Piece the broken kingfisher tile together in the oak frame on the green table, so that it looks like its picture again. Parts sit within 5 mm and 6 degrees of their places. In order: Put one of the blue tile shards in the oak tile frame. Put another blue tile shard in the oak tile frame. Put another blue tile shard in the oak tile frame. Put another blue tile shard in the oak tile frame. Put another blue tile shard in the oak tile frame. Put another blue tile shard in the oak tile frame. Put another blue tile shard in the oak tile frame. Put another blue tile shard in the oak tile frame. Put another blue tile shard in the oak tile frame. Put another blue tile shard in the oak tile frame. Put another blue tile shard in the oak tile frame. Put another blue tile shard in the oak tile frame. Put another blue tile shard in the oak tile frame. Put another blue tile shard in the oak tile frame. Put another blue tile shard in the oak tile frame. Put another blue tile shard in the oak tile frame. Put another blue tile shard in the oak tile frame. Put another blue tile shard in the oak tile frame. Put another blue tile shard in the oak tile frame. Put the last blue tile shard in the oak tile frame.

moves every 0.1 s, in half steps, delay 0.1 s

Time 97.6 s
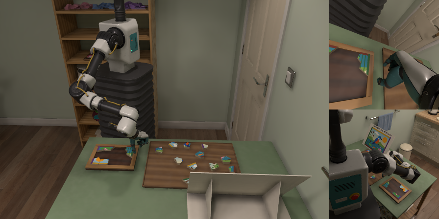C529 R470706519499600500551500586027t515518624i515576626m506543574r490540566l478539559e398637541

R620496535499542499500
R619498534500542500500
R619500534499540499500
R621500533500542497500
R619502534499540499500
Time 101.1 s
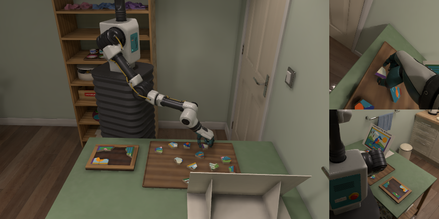C529 R557719541502600500600498499026t515519624i515575626m506543574r490540566l478539559e467652581

Ri500494500
Rt500504500i500494500
Rt500504500i500494500
Rt500504500i500499500
Rt501503499i501495499r500500499
Rt501505499i501493498m500500497r500500497l501500498
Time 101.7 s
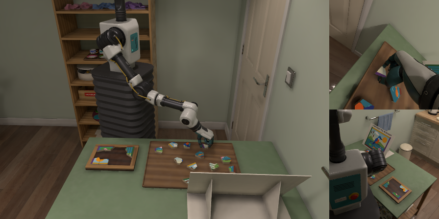C529 R556719541502600500600498499018t515524625i515569626m506543574r490540566l478539559e467652581

hold
Rt500507499i501492499m500500497r500500497l501500497
Rm500500497r500500497
Rm500500497l500500498
hold
Rm500500497r500501498l500501498
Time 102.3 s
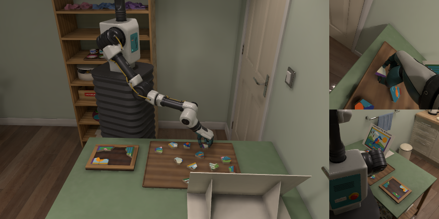C529 R556719541502600500600498499018t515523625i515567626m506544569r490540561l479539555e467652582

hold
hold
R497498503
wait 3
R497482503
R497466503
R499446501
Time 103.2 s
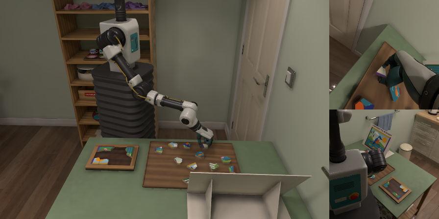C529 R556718541502600500600498499017t515523625i515567626m507544566r490541560l479540554e467652582

R500442503
R500458503
hold
hold
hold
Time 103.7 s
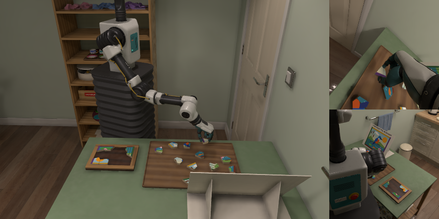C529 R556709541502600500600498499017t515523625i515567626m507544566r490541560l479540554e465654582

hold
B500500499
B496501491
B490503475
B484505458
B479507444
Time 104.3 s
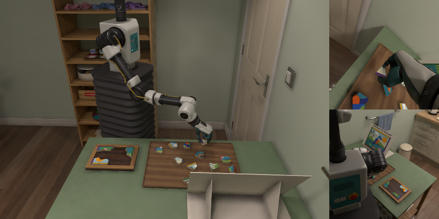C529 R550710537501600500600499494017t515523625i515567626m507544566r490541560l479540554e458654583

Rt501507499i500493498r500501499 B475508434
B474509432
B474509434
B478508443
B484505456
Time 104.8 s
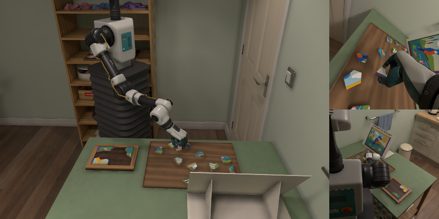C529 R512709524502600500596498472018t515523625i515567626m507544566r490542559l479540554e434653590

B490503473
hold
hold
hold
hold
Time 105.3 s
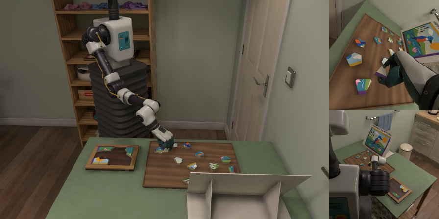C529 R501709522502600500594498465018t515523625i515567626m507544566r490542559l479540554e430653591

hold
hold
R477488502
R455480498500498500500
R422478496500496500500
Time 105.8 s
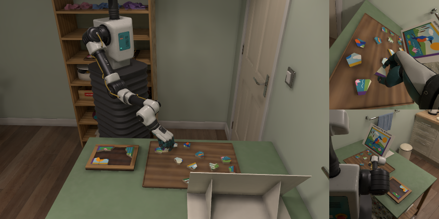C529 R500709522502600500594498466018t515523625i515567626m507544566r490542559l479540554e429654592

R404480497500494500500
R391484497500492500500
R391486497500492500500
R388490497500494500500
R390494496501494501500
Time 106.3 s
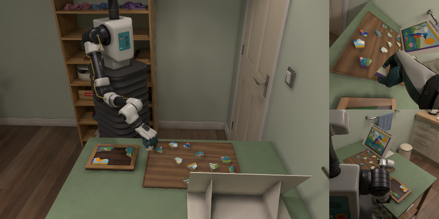C529 R475705521502600499596498471018t515523625i515567626m507544566r490542559l479540554e401661591

R393496496501494501500
R391498495500492500500
R391500497
R391504497500494500500
R391506497501494501500
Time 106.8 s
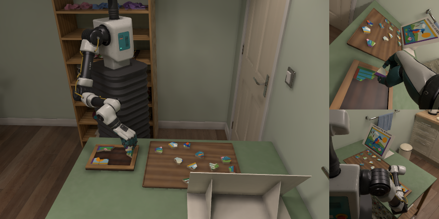C529 R450705520502600499597498475018t515523625i515567626m507544566r490542559l479540554e377658587

R391508495500492500500
R391512495501494499500
R394516495501494499500
R403516495500494500500
R417516496
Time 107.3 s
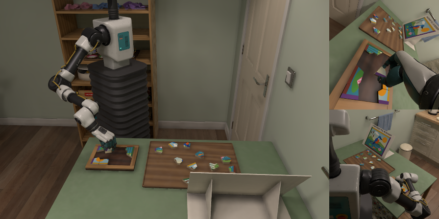C529 R423708519502600500598498481018t515523625i515567626m507544566r490542559l479540554e349640582

R441516498501496501500
R459516500
R482508501
hold
R501498501
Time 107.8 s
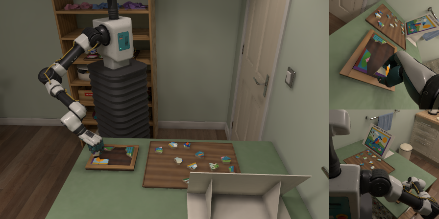C529 R409712518502600500599498483018t515523625i515567626m507544566r490542559l479540554e342630579

hold
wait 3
R504496502
hold
hold
hold
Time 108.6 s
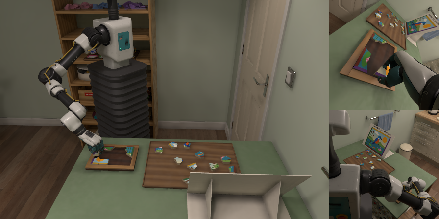C529 R409712518502600500599498483018t515523625i515567626m507544566r490542559l479540554e342631579

R503502500500498500500
R503508500500496503500t499507499
R503514500500496503500
R503518500
R503514500
R501508501
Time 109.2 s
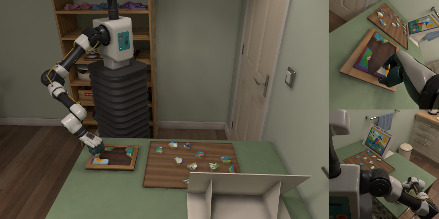C529 R409715518501600500599499486018t514523625i515567626m507544566r490542559l479540554e344635580

hold
R500498500
R500500497501500507500
R502500496502500511500t501507499
R503500497501500510500
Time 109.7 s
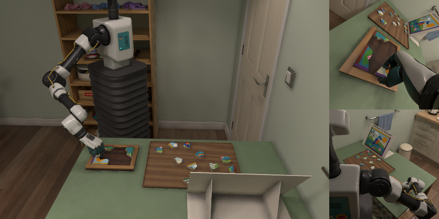C529 R409717518499600500599501486017t514523625i515567626m507544566r490542559l479540554e346636581

hold
hold
hold
Rt500504499i500497499
Rt500499500i500499500
Rt500498500i500502500
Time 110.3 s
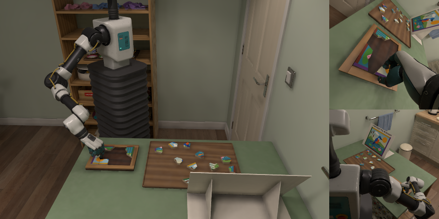C529 R409717517495600501599505486018t515523625i514568626m507544566r490542559l479540554e348638581

Rt500495500i500504500
Rt500493500i500508500m500500502r500500502l500500501
Ri500506500m500499503r500499504l500499503
Rt500499500m500500506r500499505l500499504
Ri501500500m500500505r500499504l500499504
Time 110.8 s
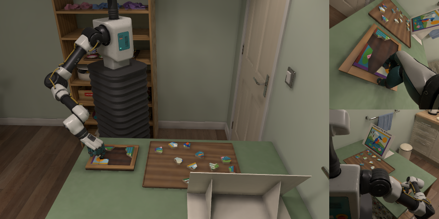C529 R409717517495600501599505486028t515516625i514575626m507543569r490541562l478540556e348638581

Rm500501504l501499502
Rt500502500r500500502l500500502
Rm500500501
Rm500500501l500500501
hold
R501496501
R501488501
R501480501
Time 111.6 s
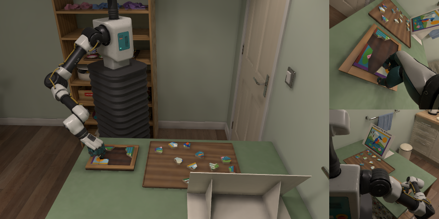C529 R409717517495600501599505486026t515519625i515575626m507544574r490540566l478539560e347638581

R501470501
R504466504t500495500i499505500
R522468506500498500500
R545472510
R576476517500496497500
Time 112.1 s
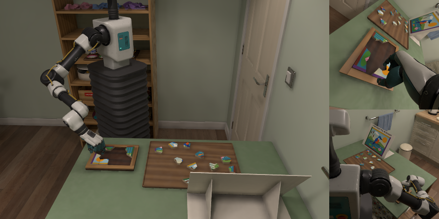C529 R410711518495600501599505486030t515516625i515579626m507544574r490540566l478539560e344633579

R597476522500492497500
R610482524500492497500
R614484525499492499500
R611490525499492499500
R611492525500492497500
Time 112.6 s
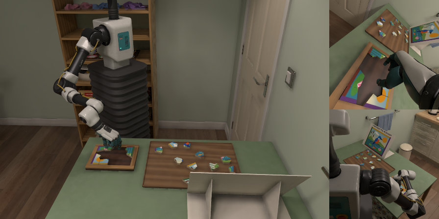C529 R435706523497600500600503492033t515514625i514580626m507544574r490540566l478539560e366652584

R610498524500492497500
R610500524499494496500
R610504524497492497500
R608506525499492499500
R611508525500492497500
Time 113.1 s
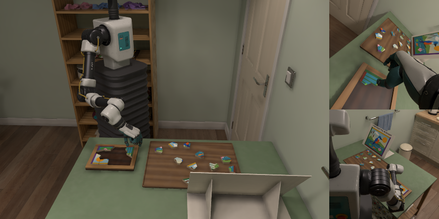C529 R463707528500600500600500499033t515514625i514580626m507544574r490540566l478539560e395661590

R608512525500494497500
R597514522497494497500
R584516520497494497500
R560516515
R541514511499498499500
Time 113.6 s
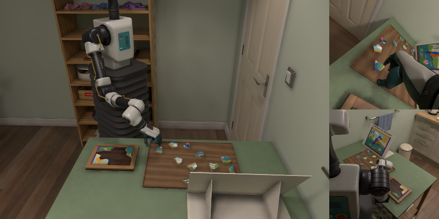C529 R485710532501600500600499504033t515514625i514580626m507544574r490540566l478539560e414660593

R520508506
R507500504
hold
hold
hold
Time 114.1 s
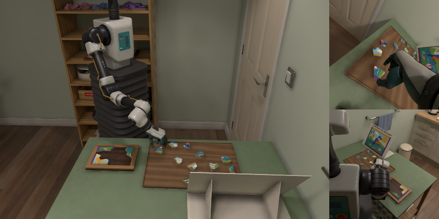C529 R491713533502600499600498505033t515514625i514580626m507544574r490540566l478539560e419659593

hold
hold
hold
R497496503
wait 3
R501512501
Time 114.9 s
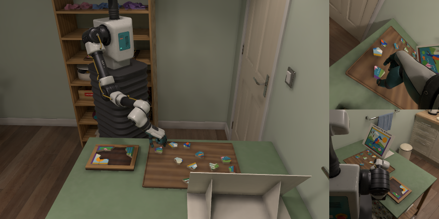C529 R490713533502600499600498505033t515514625i514580626m507544574r490540566l478539560e419659593

R501524501
R500528503
R500520503500500500500
R500512503
R501506501
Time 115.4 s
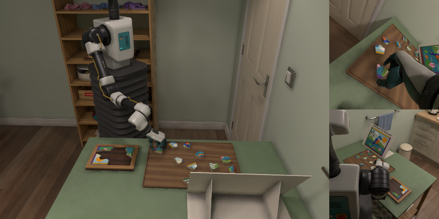C529 R490718533502600500600498505033t515514625i514580626m507544574r490540566l478539560e419658593

R500502503
hold
hold
Rt500507500i500494500
hold
Ri500494500
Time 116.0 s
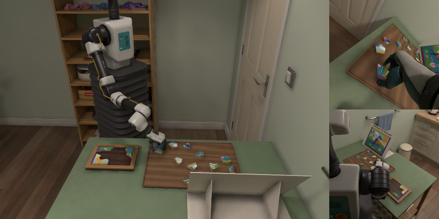C529 R490719533502600500600498505029t515517625i514578626m507544574r490540566l478539560e420658593

Rt500505500i500493500
Rt501502499i501496499
Rt500506499i501492499m500500498r500500498l500500498
Rm500500497r500500497l501500497
Rt500508499
Rm500500497r500500497l501501497
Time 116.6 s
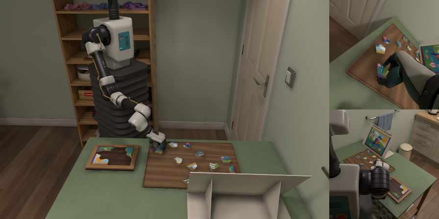C529 R490719533502600500600498505024t515520625i515573626m507544573r490540564l479539558e420658593

Rt501507499m500500497r500500497
hold
R500494503m500500497r499501498l500501498
R500484503
R500472503
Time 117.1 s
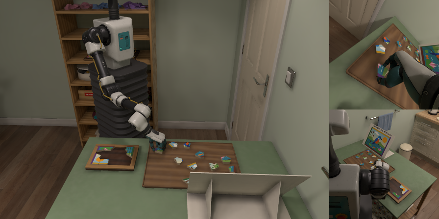C529 R490719533502600500600498505023t515520625i515573626m507544568r490541560l479540554e420658593

R499460501
R496454501
R479458501
R458466498
R427474495500502500500
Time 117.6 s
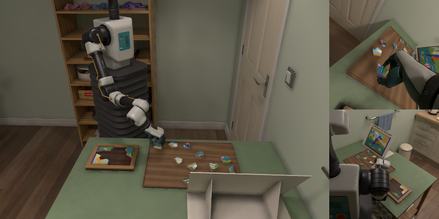C529 R488710533502600499600498505023t515520625i515573626m507544567r490541560l479541554e417659593

R404476491500504500500
R393482490501504501500
R394486489503504500500
R396490491501504499500
R396492491500504500500
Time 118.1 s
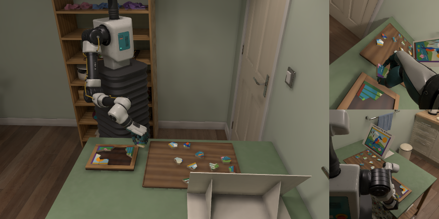C529 R461706530502600500600498501023t515520625i515573626m507544567r490541560l479541554e388661590

R393496490500504500500
R393500490500504500500
R393504490500504500500
R393508490501504501500
R396510491500504500500
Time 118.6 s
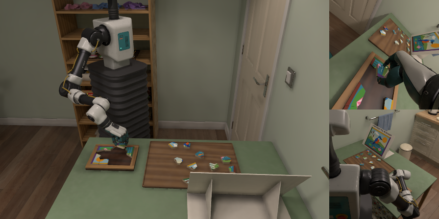C529 R437706528502600499600498498023t515520625i515573626m507544567r490541560l479541554e363652586

R397514489500504500500
R407516491500504500500
R418516491
R439516494500502500500
R461514496
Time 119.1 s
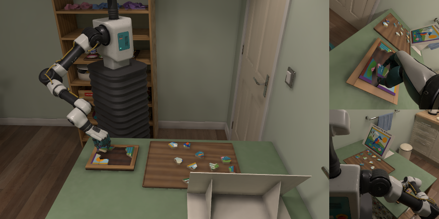C529 R414710526502600499600498495023t515520625i515573626m507544567r490541560l479541554e342632581

R480510499501502501500
hold
hold
hold
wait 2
R504498502
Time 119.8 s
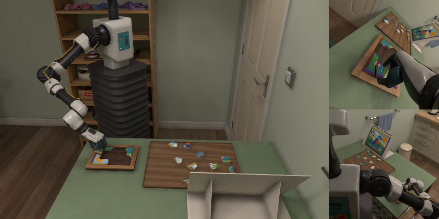C529 R410713526502600500600498494023t515520625i515573626m507544567r490541560l479541554e340629580

hold
hold
hold
R503500500499498499500
R503504500
R501512501
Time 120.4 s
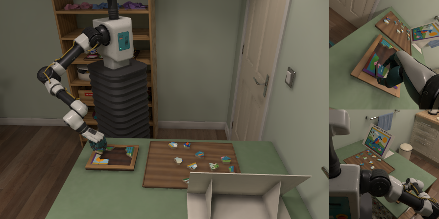C529 R410713526502600500600498495023t515520625i515573626m507544567r490541560l479541554e340630580

R501516501500498500500
R501512501
R501506501
hold
hold
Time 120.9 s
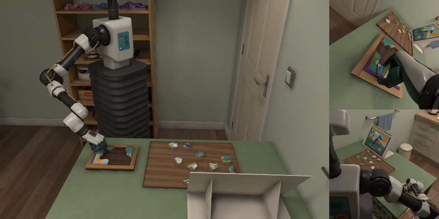C529 R410716526503600500600497496023t515520625i515573626m507544567r490541560l479541554e342633582

R503500503500500508500
R503500503501500516500
R503500503499500514500
hold
hold
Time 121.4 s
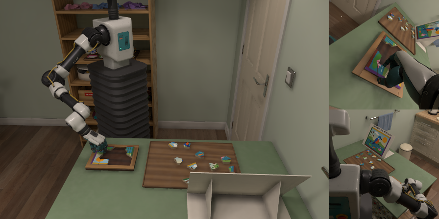C529 R410717526495600500600505496023t515520625i515573626m507544567r490541560l479541554e344636583

hold
Rt500503499i501496499
Rt500499500i500499500
Rt500498500i500502500
Rt500496500i500504500
Rt500494500i500507500m500500502r500500502l500499501
Rt500496500i500505500m500500504r500499503
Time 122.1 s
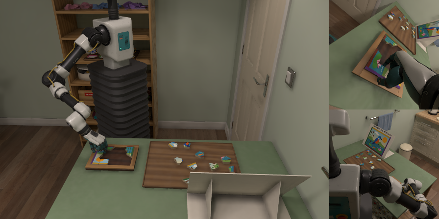C529 R410717526495600499600505496029t515517624i515578626m507544567r490541560l479541554e344636583

Ri500502500m500500505r500499505l500500502
Rm500500505l500500502
Ri500499500
Rr500500502l500500502
hold
Rl501500502
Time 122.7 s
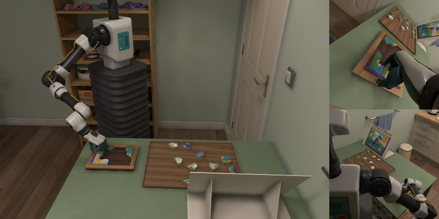C529 R410717526495600499600505496032t515514624i515580626m507544574r490540566l478540558e344636583

hold
R504496502m500500501
R503486500l500499501
R501474501
R501460501
R501458501
R501470501
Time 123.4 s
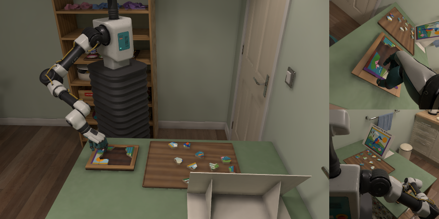C529 R410712526495600499600505496032t515514624i515579626m507544574r490540566l478539559e340629580

hold
hold
hold
B502501500
B507503502
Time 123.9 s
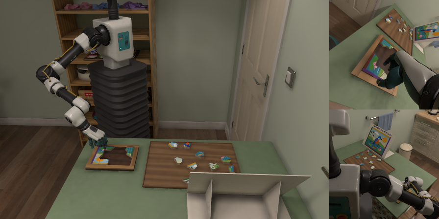C529 R410709526495600499600505496032t515514624i515579626m507544574r490540566l478539559e340627579

B515507506
R507498499501500501500 B524511509
R510498499 B532514512
B538517514
B544520517
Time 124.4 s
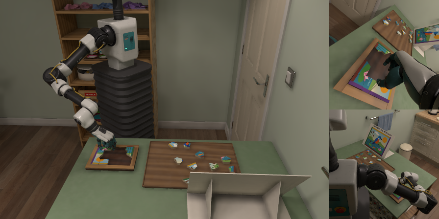C529 R425709522495600500600505499032t515514624i515579626m507544574r490540566l478539559e351628574

B548522518
B551524519
B551524519
B552524520
B551523520
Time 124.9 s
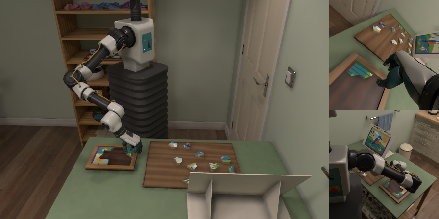C529 R465709513495600499600505507032t515514624i515579626m507544574r490540566l478539559e390627558

B548522518
B545521517
B539518515
B532515512
B525511509
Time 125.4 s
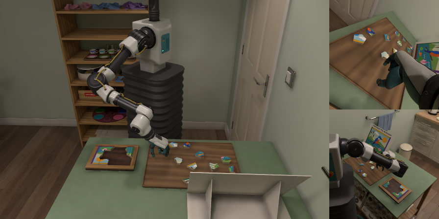C529 R495709508494600499599506512032t515514624i515579626m507544574r490540566l478539559e415627550

B518508507
B509504504
hold
hold
hold
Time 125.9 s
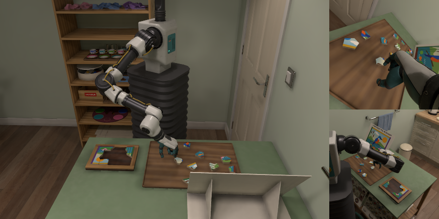C529 R504709507495600499599506514032t515514624i515579626m507544574r490540566l478539559e425627547

hold
hold
R510490493500508500500i500499500
R515482484500518500500t500505500i501494499m500500499r500500499l501500499
R522478474499528499500t500504500i500496500m499500500r501500500l501500500
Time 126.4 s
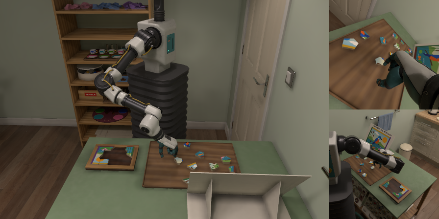C529 R505708506495600500600505508031t515515624i515578626m507544574r490540566l478539559e425627547

R528480468500536497500t500505499i500496499m500500499r500500499
R532484464500540497500t500499500i499500500m500500501r500500501l500500501
R531488463499542499500t499500500
R533492462499542499500t500499500i500501500
R534494463499542499500t500501500
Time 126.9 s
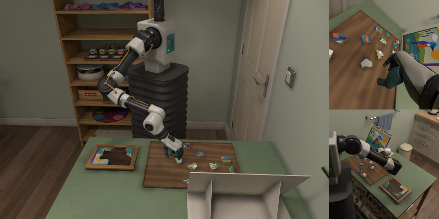C529 R511705498496600501598504479027t515518624i515575625m506543575r490540566l479539560e428632549

R534498463497542497500
R532500464497542497500
R531502463497542497500m500500499
R533504462499542499500
R533508462497542500500
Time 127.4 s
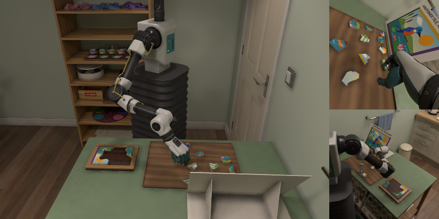C529 R519705487499600501582501443026t515519624i515575625m506544574r490540567l479539560e442647555

R534510463497542500500
R532512464496540498500
R531514463496540498500
R527518467497538500500
R524518473497532500500
